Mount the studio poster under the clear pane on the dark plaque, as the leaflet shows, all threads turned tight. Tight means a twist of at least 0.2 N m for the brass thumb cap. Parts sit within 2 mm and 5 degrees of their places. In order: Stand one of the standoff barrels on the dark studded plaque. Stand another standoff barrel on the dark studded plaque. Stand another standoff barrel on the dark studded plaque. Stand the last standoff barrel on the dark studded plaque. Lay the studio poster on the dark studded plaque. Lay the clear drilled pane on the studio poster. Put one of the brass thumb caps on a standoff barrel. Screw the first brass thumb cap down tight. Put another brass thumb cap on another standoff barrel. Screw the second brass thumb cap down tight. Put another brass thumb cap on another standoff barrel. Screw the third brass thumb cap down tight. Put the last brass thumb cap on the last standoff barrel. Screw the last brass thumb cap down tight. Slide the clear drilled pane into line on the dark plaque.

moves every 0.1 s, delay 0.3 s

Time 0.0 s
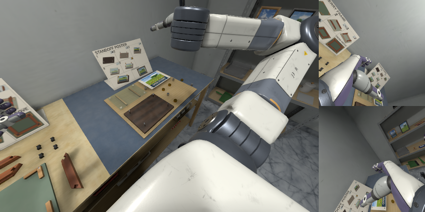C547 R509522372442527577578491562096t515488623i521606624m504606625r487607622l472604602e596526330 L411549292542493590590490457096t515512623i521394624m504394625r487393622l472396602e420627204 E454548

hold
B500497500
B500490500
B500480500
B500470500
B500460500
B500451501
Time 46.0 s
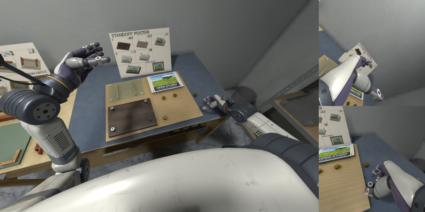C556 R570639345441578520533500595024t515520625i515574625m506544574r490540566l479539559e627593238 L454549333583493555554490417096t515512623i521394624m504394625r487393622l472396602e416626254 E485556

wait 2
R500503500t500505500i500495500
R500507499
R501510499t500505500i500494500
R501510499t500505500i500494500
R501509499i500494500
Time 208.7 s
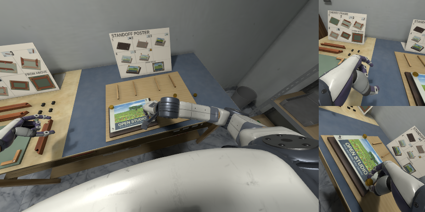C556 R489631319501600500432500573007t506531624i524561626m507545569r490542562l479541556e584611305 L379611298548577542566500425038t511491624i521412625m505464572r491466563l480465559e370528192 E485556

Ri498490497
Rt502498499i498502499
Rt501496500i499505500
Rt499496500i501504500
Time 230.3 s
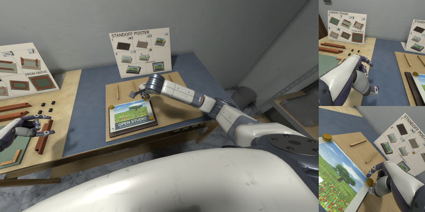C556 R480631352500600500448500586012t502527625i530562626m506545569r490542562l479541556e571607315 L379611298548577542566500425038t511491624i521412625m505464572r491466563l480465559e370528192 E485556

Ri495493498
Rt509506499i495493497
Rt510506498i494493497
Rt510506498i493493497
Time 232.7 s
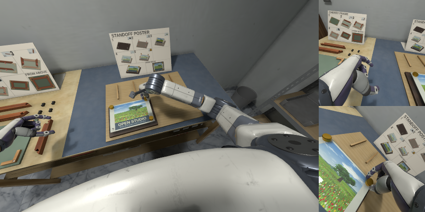C556 R480631352500600500448500586004t503533625i528557626m506545569r490542562l479541556e571607315 L379611298548577542566500425038t511491624i521412625m505464572r491466563l480465559e369528192 E485556

Rt511508498i493492497
Rt511509498i495491497
Rt510510497i496491497
hold
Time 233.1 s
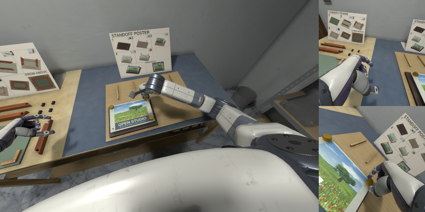C556 R480631352500600500448500586010t508529625i522561626m506545569r490542562l479541556e571607315 L379611298548577542566500425038t511491624i521412625m505464572r491466563l480465559e370528192 E485556

Rt502498500i498502500
Rt501496500i499505500
Rt499496500i501504500
Rt493498500i506502500
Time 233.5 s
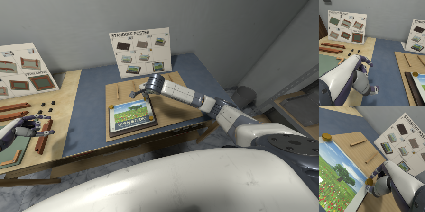C556 R480631352500600500448500586012t516527625i516562626m506545569r490542562l479541556e571607315 L379611298548577542566500425038t511491624i521412625m505464572r491466563l480465559e369528192 E485556

Rt488502500i512498500
Rt485506500i514494500
Rt490508499i510493499
Rt497509500i502492499
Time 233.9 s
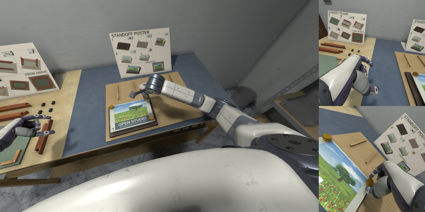C556 R480631352500600500448500586018t512523625i519566626m506545569r490542562l479541556e571607315 L379611298548577542566500425038t511491624i521412625m505464572r491466563l480465559e370528192 E485556

Rt505510499i496490498
Rt508510499i494489498
Rt509506499i495492498
hold
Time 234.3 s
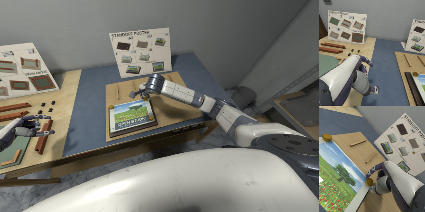C556 R480631352500600500448500586005t501532625i530558626m506545569r490542562l479541556e571607315 L379611298548577542566500425038t511491624i521412625m505464572r491466563l480465559e370528192 E485556

Rt509506499i495493497
Rt510506499i494494497
Rt511507499i493494497
Rt511507498i493493497
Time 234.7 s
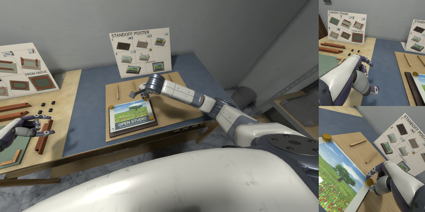C556 R480631352500600500448500586005t504532625i528557626m506545569r490542562l479541556e571607315 L379611298548577542566500425038t511491624i521412625m505464572r491466563l480465559e369528192 E485556

Rt511508498i494492497
Rt510510497i495491497
Rt509510497
Rt504499500i498501500
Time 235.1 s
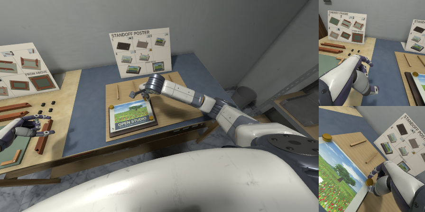C556 R480631352500600500448500586010t509528625i521562626m506545569r490542562l479541556e571607315 L379611298548577542566500425038t511491624i521412625m505464572r491466563l480465559e370528192 E485556

Rt502496500i499504500
Rt500496500i500504500
Rt496497499i504503499
Rt490501500i510500500
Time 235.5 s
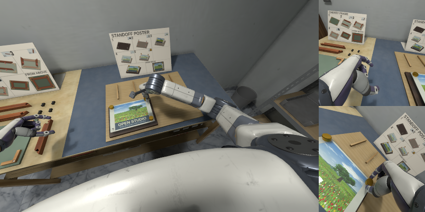C556 R480631352500600500448500586013t516526625i516563626m506545569r490542562l479541556e571607315 L379611298548577542566500425038t511491624i521412625m505464572r491466563l480465559e369528192 E485556

Rt486505500i514496500
Rt486507500i512493500
Rt494508499i506492499
Rt502510499i498491498
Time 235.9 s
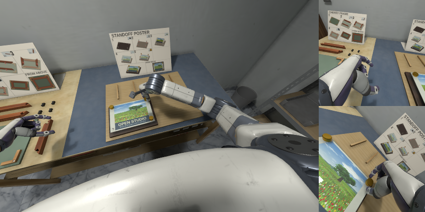C556 R480631352500600500448500586017t510524625i522566626m506545569r490542562l479541556e571607315 L379611298548577542566500425038t511491624i521412625m505464572r491466563l480465559e370528192 E485556

Rt508511499i494489498
Rt509507500
Ri495493498
Rt509506499i495493497
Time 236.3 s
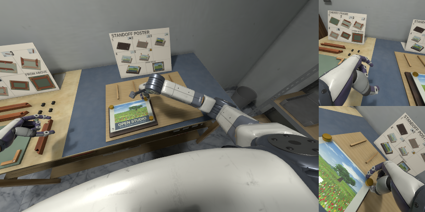C556 R480631352500600500448500586004t502533624i530557625m506545569r490542562l479541556e571607315 L379611298548577542566500425038t511491624i521412625m505464572r491466563l480465559e370528192 E485556

Rt509506499i494494497
Rt511506498i494493497
Rt511507498i493493497
Rt512508498i494492497
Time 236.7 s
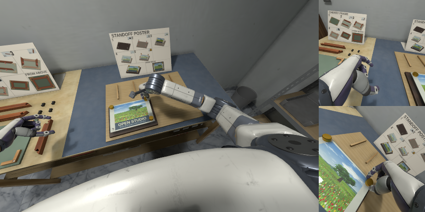C556 R480631352500600500448500586005t504531625i527558626m506545569r490542562l479541556e571607315 L379611298548577542566500425038t511491624i521412625m505464572r491466563l480465559e369528192 E485556

Ri495491497
Rt509510497i496490497
Rt505500499i497500499
Rt503498499i498502499
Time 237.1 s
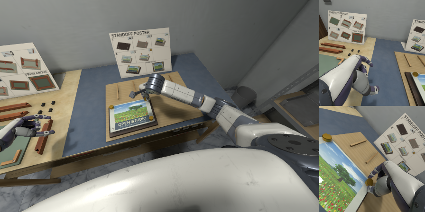C556 R480631352500600500448500586011t511528625i520562626m506545569r490542562l479541556e571607315 L379611298548577542566500425038t511491624i521412625m505464572r491466563l480465559e370528192 E485556

Rt501496500i500504500
Rt498497500i502503500
Rt492499500i507501500
Rt487503500i513497500
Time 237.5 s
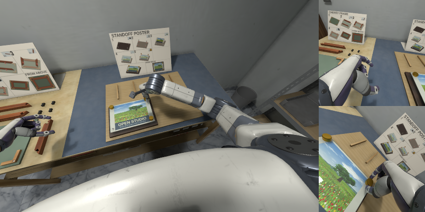C556 R480631352500600500448500586014t516525624i515564626m506545569r490542562l479541556e571607315 L379611298548577542566500425038t511491624i521412625m505464572r491466563l480465559e370528192 E485556

Rt486507500i514494500
Rt491508500i509493500
Rt499509500i501492499
Rt506510499i495490498
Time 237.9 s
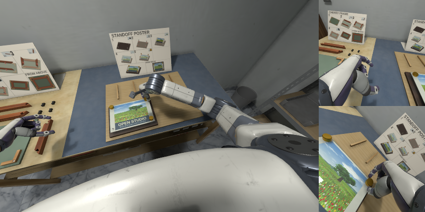C556 R480631352500600500448500586015t507525625i525565626m506545569r490542562l479541556e571607315 L379611298548577542566500425038t511491624i521412625m505464572r491466563l480465559e370528192 E485556

Rt508510499i493489497
Rt509506500i495492498
Ri495493498
Rt510506499i495493497
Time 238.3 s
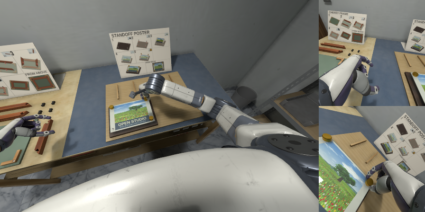C556 R480631352500600500448500586003t502533625i529557626m506545569r490542562l479541556e571607315 L379611298548577542566500425038t511491624i521412625m505464572r491466563l480465559e370528192 E485556

Rt510506498i494494497
Rt511507498i494493497
Rt511507498i493493497
Rt511509498i494492497
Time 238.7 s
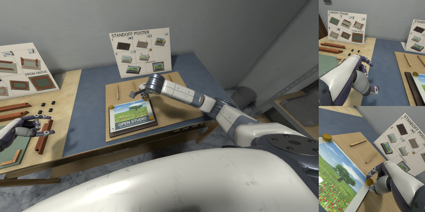C556 R480631352500600500448500586006t505531625i526559626m506545569r490542562l479541556e571607315 L379611298548577542566500425038t511491624i521412625m505464572r491466563l480465559e370528192 E485556

Rt510510497i495491497
hold
Rt504499499i498501499
Rt502496500i499504500
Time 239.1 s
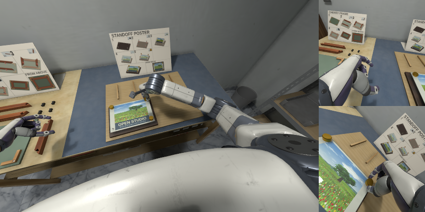C556 R480631352500600500448500586011t512527625i518562626m506545569r490542562l479541556e571607315 L379611298548577542566500425038t511491624i521412625m505464572r491466563l480465559e370528192 E485556

Rt499496500i500504500
Rt495498500i505502500
R500500500t489501500i511499500
Rt485505500i514495500
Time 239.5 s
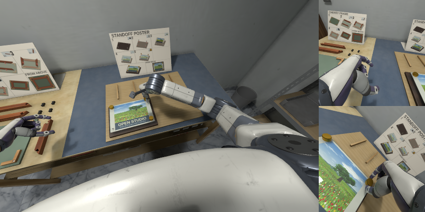C556 R480631352500600500448500586015t516525625i516565626m506545569r490542562l479541556e571607315 L379611298548577542566500425038t511491624i521412625m505464572r491466563l480465559e369528192 E485556

Rt488508500i511493500
Rt495509499i504492499
Rt504510499i497490498
Rt508511499i494489497
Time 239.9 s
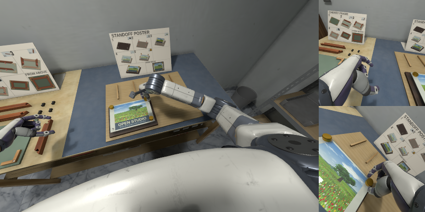C556 R480631352500600500448500586014t504526625i528564626m506545569r490542562l479541556e571607315 L379611298548577542566500425038t511491624i521412625m505464572r491466563l480465559e370528192 E485556

Rt509506500i494492498
Ri495493498
Rt509506499i495493497
Rt510506499i495493497
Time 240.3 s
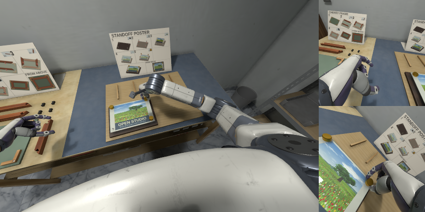C556 R480631352500600500448500586003t502533625i529557626m506545569r490542562l479541556e571607315 L379611298548577542566500425038t511491624i521412625m505464572r491466563l480465559e370528192 E485556

Rt511506498i494493497
Rt511507498i493493497
Rt511508498i493492497
Rt510509498i494491497
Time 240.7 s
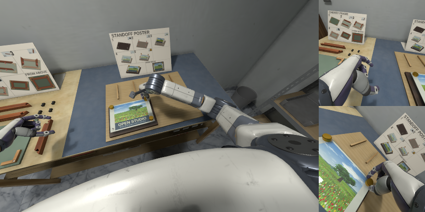C556 R480631352500600500448500586007t505531625i526559626m506545569r490542562l479541556e571607315 L379611298548577542566500425038t511491624i521412625m505464572r491466563l480465559e370528192 E485556

Rt509510497
Rt504500499i497500499
Rt503497499i499503499
Rt501496500i500504500
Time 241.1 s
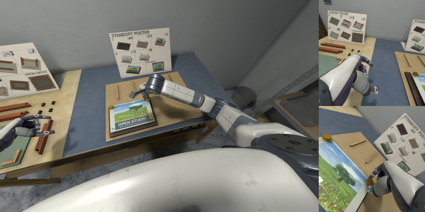C556 R480631353500600500448500586012t513527625i517562626m506545569r490542562l479541556e571607315 L379611298548577542566500425038t511491624i521412625m505464572r491466563l480465559e370528192 E485556

Rt497497500i503503500
Rt491500500i509500500
Rt486504500i513496500
Rt486507500i513494500
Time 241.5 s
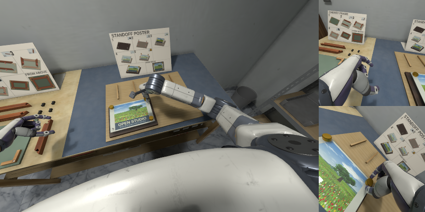C556 R480631352500600500448500586016t516524624i515566626m506545569r490542562l479541556e571607315 L379611298548577542566500425038t511491624i521412625m505464572r491466563l480465559e370528192 E485556

Rt493508500i507493500
Rt501509500i500491499
Rt507511499i495489498
Rt508510499i494490497
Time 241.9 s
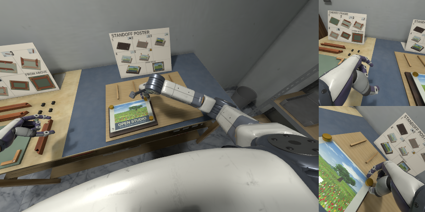C556 R480631352500600500448500586011t501528625i530562626m506545569r490542562l479541556e571607315 L379611298548577542566500425038t511491624i521412625m505464572r491466563l480465559e370528192 E485556

Rt509506500i495493498
Rt509506499i495493497
Rt509506499i494494497
Rt510506498i494494497
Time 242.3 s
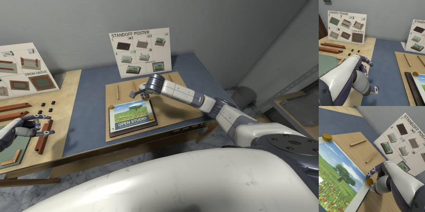C556 R480631352500600500448500586003t503533625i529557626m506545569r490542562l479541556e571607315 L379611298548577542566500425038t511491624i521412625m505464572r491466563l480465559e369528192 E485556

Rt511507498i494493497
Rt511508498i494492497
Rt510509498i494491497
Rt509510497i495491497
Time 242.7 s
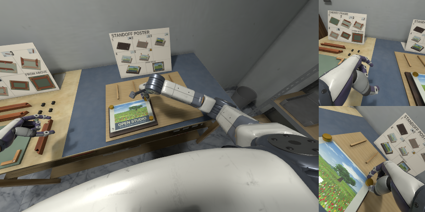C556 R480631352500600500448500585008t506530625i524560626m506545569r490542562l479541556e571607315 L379611298548577542566500425038t511491624i521412625m505464572r491466563l480465559e370528192 E485556

Rt508511497
Rt503498499i498502499
Rt502496500i499505500
Rt499496500i501504500
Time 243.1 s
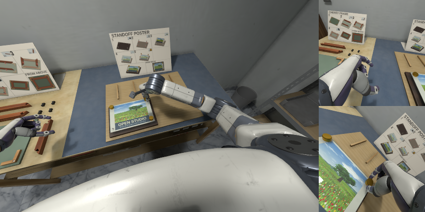C556 R480631352500600500448500586012t514527625i516562626m506545569r490542562l479541556e571607315 L379611298548577542566500425038t511491624i521412625m505464572r491466563l480465559e370528192 E485556

Rt493498500i506502500
Rt488502500i512498500
Rt485506500i514494500
Rt490508500i510493500
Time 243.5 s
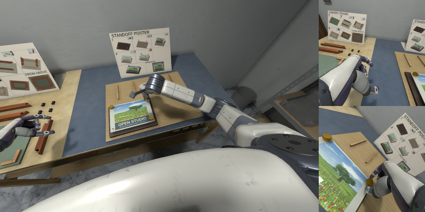C556 R480631352500600500448500586017t516524625i516566626m506545569r490542562l479541556e571607315 L379611298548577542566500425038t511491624i521412625m505464572r491466563l480465559e369528192 E485556

Rt497509499i502492499
Rt505511499i496490498
Rt508511499i494489497
Rt509506500i495492498
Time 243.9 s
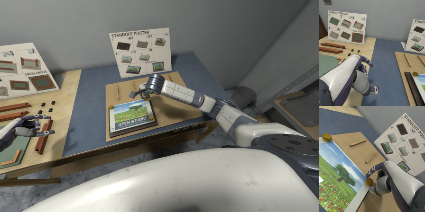C556 R480631352500600500448500586009t500529625i531561626m506545569r490542562l479541556e571607315 L379611298548577542566500425038t511491624i521412625m505464572r491466563l480465559e370528192 E485556

Ri495493498
Rt510506499
Rt510506498i494493497
Rt511507498i494493497
